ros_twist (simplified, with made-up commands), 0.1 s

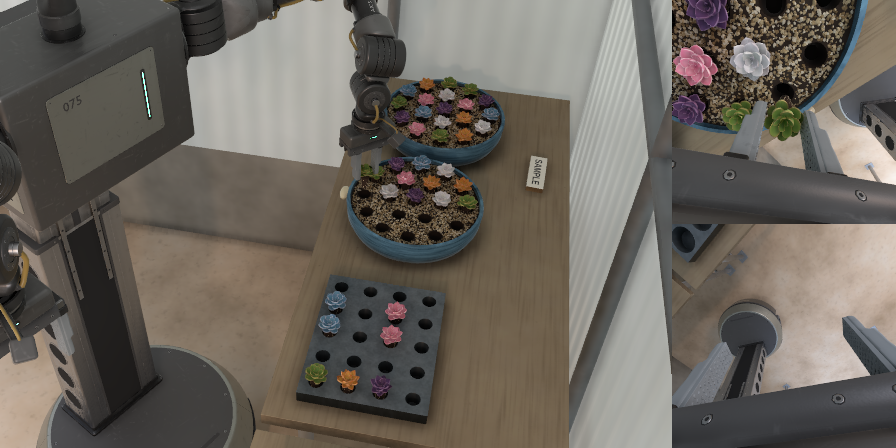R 481 -411 485, 0 0 -100, 0 -100 0, 110. L 301 495 129, 0 -1 -100, -37 -93 1, 34. Base. Camera 1128 -640 1289, -45 57 -69, 77 64 2

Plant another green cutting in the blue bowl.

right_twist: {linear: {x: 0.000, y: 0.000, z: 0.000}, angular: {x: 0.00, y: 0.00, z: 0.00}}
right_gripper: {position: 0.110}
left_twist: {linear: {x: 0.001, y: -0.002, z: -0.095}, angular: {x: 0.00, y: 0.00, z: 0.00}}
left_gripper: {position: 0.033}
cmd_vel: {linear: {x: 0.000, y: 0.000}, angular: {z: 0.00}}
